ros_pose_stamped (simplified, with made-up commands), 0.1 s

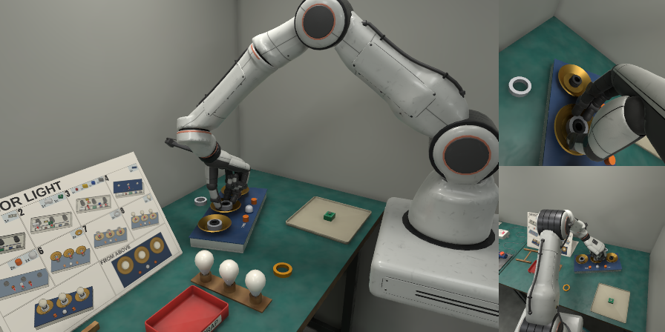R 654 -130 65, 0 1 -100, -20 -98 -1, 31, tips 22 38 177, 34 89 178, 8 92 178, -14 59 80, -31 59 73. Base. Camera 151 775 594, 39 -84 -37, -91 -41 -1
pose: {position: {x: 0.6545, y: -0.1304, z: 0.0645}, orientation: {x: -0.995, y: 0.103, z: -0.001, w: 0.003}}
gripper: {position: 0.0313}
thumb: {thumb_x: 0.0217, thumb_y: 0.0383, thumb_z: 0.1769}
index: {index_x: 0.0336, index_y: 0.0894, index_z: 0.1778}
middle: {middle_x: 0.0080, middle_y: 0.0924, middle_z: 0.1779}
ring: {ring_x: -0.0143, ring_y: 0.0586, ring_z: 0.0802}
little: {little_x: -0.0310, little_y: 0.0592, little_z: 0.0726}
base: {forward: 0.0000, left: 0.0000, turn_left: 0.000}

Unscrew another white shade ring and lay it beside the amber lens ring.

pose: {position: {x: 0.6549, y: -0.1311, z: 0.0626}, orientation: {x: -0.994, y: -0.112, z: -0.001, w: -0.001}}
gripper: {position: 0.0165}
thumb: {thumb_x: 0.0225, thumb_y: 0.0564, thumb_z: 0.1724}
index: {index_x: 0.0326, index_y: 0.0830, index_z: 0.1759}
middle: {middle_x: 0.0081, middle_y: 0.0836, middle_z: 0.1748}
ring: {ring_x: -0.0140, ring_y: 0.0602, ring_z: 0.0791}
little: {little_x: -0.0304, little_y: 0.0590, little_z: 0.0730}
base: {forward: -0.0001, left: -0.0001, turn_left: 0.000}
